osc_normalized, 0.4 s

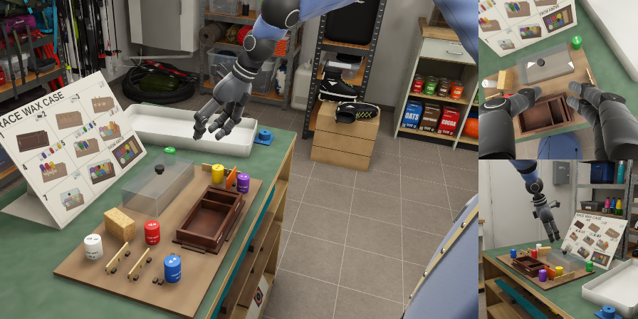R 771 -134 209, 38 19 -91, -2 -98 -22, 46, tips 0 -42 177, 15 27 178, -15 27 178. Camera 146 590 687, 51 -70 -51, -79 -61 6

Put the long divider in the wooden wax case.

[0.183, -0.204, -0.144, -0.017, 0.223, 0.304, 0.75, 0.000, 0.093, 0.001, 0.000, -0.035, 0.001, 0.000, -0.036, 0.001]
